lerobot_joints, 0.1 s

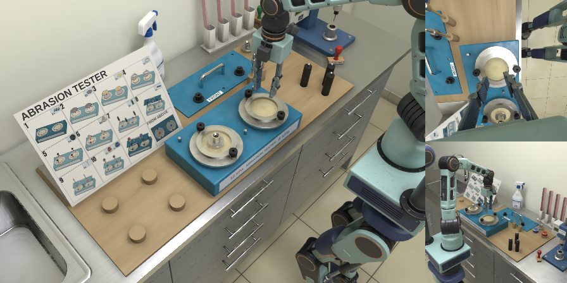R joints -58 17 -47 110 14 60 85, 434 130 199, 0 0 -100, -98 -17 0, 42. Torso joints 426. Base. Camera -91 874 1002, 46 -46 -76, -70 -72 1
{"j1.pos": -58.3, "j2.pos": 17.0, "j3.pos": -47.2, "j4.pos": 109.7, "j5.pos": 14.4, "j6.pos": 59.6, "j7.pos": 84.9, "grip.pos": 31, "t1.pos": 425.9, "forward.pos": 0.0, "left.pos": 0.0, "turn_left.pos": 0.0}

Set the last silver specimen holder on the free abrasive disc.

{"j1.pos": -58.3, "j2.pos": 17.1, "j3.pos": -47.2, "j4.pos": 109.6, "j5.pos": 14.3, "j6.pos": 59.6, "j7.pos": 85.1, "grip.pos": 31, "t1.pos": 425.9, "forward.pos": 0.0, "left.pos": -12.0, "turn_left.pos": -0.1}
